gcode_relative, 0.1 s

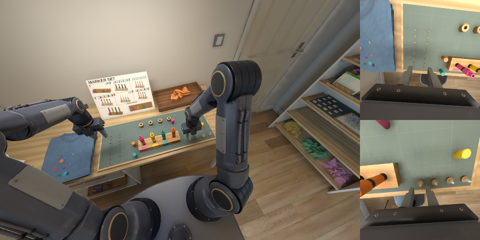R 406 -194 85, 0 0 -100, 1 -100 0, 30. L 470 296 200, 0 0 -100, 1 -100 0, 40. Base. Camera 45 -20 758, 59 -17 -79, -28 -96 0

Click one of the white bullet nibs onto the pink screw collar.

T1 G91 G1 X0.4 Y-0.1 Z-2.6
